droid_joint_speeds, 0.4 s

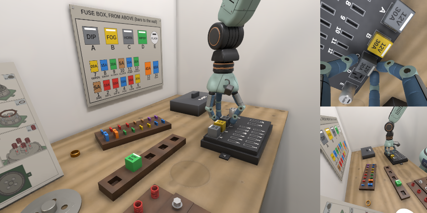R joints 37 22 119 7 33 -32, 314 -257 57, -1 -1 -100, 98 -19 -1, 27, tips 0 -39 147, 10 8 145, -10 8 144. Torso joints 273. Base. Camera 241 308 282, 44 -84 -31, -89 -45 -4

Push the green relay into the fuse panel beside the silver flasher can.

[-0.06, -0.13, -0.01, -0.04, 0.13, 0.25, 0.51, 0.000, 0.003, 0.002, 0.039, 0.020, 0.004, -0.039, 0.020, 0.004, 0.000, 0.000, 0.000, 0.000]
